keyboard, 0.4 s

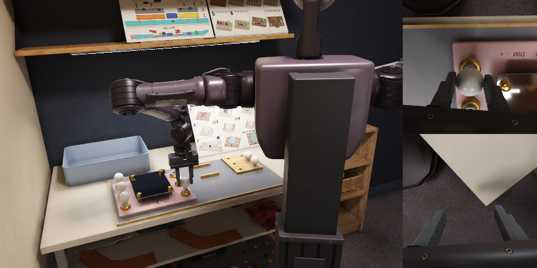R 566 537 1265, 0 100 0, 28 0 96, 69. L -91 597 1109, 0 100 0, -97 0 -26, 39. Base. Camera 1459, -1 34 94, 100 4 0

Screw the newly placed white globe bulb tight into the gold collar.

L> d1 x3
